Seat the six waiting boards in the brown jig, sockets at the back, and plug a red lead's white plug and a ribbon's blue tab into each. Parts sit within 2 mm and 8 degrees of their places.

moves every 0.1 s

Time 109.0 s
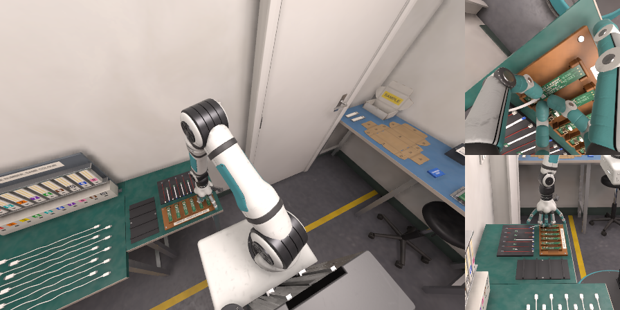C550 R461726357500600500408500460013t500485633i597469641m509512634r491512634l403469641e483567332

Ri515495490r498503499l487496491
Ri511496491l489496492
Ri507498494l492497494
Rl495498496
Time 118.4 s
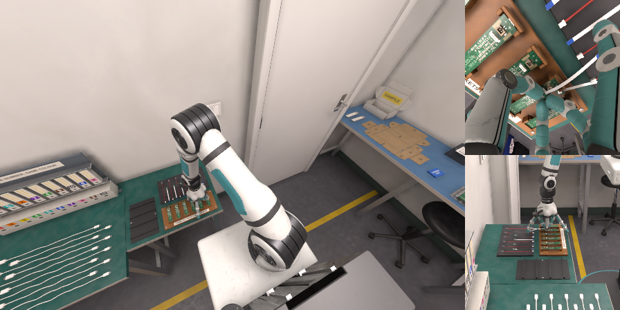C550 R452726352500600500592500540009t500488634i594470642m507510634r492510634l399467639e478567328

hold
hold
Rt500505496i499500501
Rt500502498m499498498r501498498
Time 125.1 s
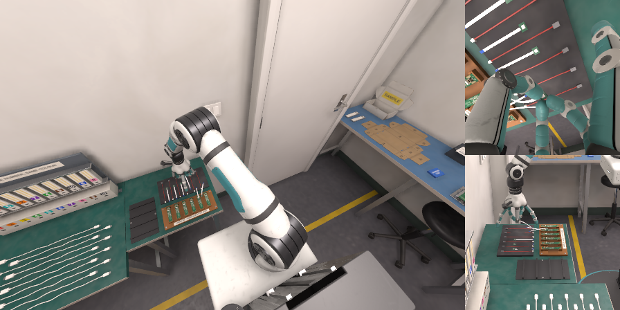C550 R429709382500600500579500561009t500488633i593470643m508511633r492510633l407470643e478573332

R507488482500453500500
R508493481499452500500
R508496481499451500500
R507497482500451500500
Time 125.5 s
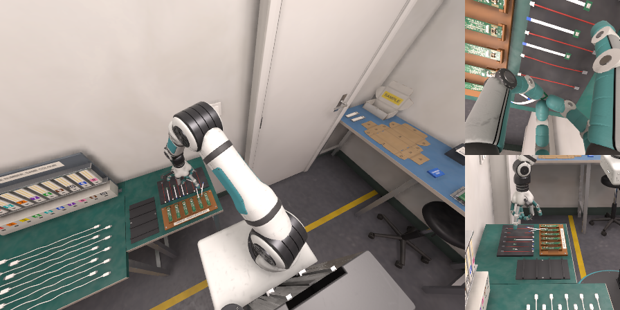C550 R432707375500600500526500597009t500488633i593470643m508511633r492510633l407470643e480567328

R507497482500451500500
R507497483500451500500
R506498484500452500500
R506499484500452500500
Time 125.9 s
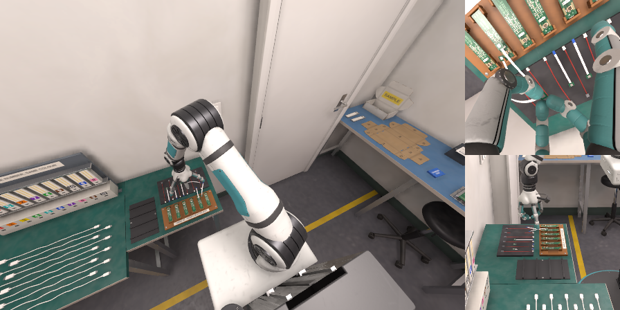C550 R434706366500600500445500583009t500488633i593470643m508511633r492510633l407470643e480563325

R506500484500451500500
R506501485500451500500
R507501485500451500500
R506502485500451500500
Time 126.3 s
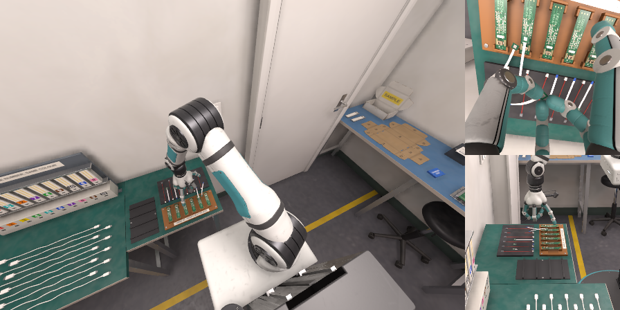C550 R437707360500600500403500523009t500488633i593470643m508511633r492510633l407470643e481560322

R506503485500451500500
R506506484500454500500
R506514485500466500500
R506519486500480500500
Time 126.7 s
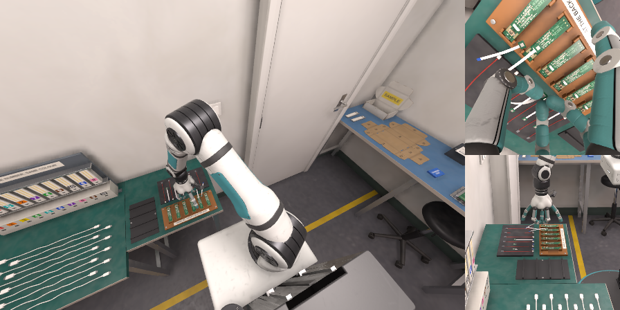C550 R439712353500600500407500464009t500488633i593470643m508511633r492510633l407470643e479561321

R503512492500491500500
hold
hold
R502499500
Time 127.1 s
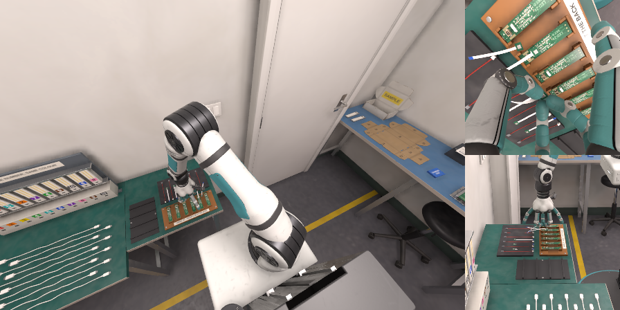C550 R439714352500600500409500460009t500488633i593470643m508511633r492510633l407470643e478562321

hold
hold
hold
hold
